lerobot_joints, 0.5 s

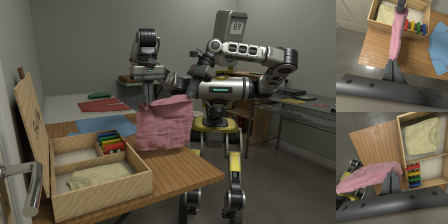R joints 131 36 -117 63 -61 103 -12, 509 -289 253, 0 0 -100, 58 -81 0, 2. L joints 121 5 -84 89 -77 71 36, 396 -146 257, 31 -43 -85, -81 -58 0, 2. Torso joints 257. Base. Camera 1257 -110 423, -95 -14 -27, -14 99 1
{"right_j1.pos": 130.5, "right_j2.pos": 35.9, "right_j3.pos": -117.2, "right_j4.pos": 63.5, "right_j5.pos": -60.8, "right_j6.pos": 103.3, "right_j7.pos": -12.4, "right_grip.pos": 2, "left_j1.pos": 120.8, "left_j2.pos": 4.5, "left_j3.pos": -84.2, "left_j4.pos": 88.9, "left_j5.pos": -77.3, "left_j6.pos": 71.5, "left_j7.pos": 35.5, "left_grip.pos": 2, "t1.pos": 256.8, "forward.pos": 0.0, "left.pos": 0.0, "turn_left.pos": 0.0}

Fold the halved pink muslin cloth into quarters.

{"right_j1.pos": 129.8, "right_j2.pos": 39.2, "right_j3.pos": -117.8, "right_j4.pos": 67.6, "right_j5.pos": -62.2, "right_j6.pos": 101.1, "right_j7.pos": -12.0, "right_grip.pos": 4, "left_j1.pos": 118.9, "left_j2.pos": 3.2, "left_j3.pos": -86.3, "left_j4.pos": 90.3, "left_j5.pos": -80.0, "left_j6.pos": 68.8, "left_j7.pos": 37.7, "left_grip.pos": 4, "t1.pos": 256.8, "forward.pos": 0.1, "left.pos": 0.0, "turn_left.pos": 0.0}
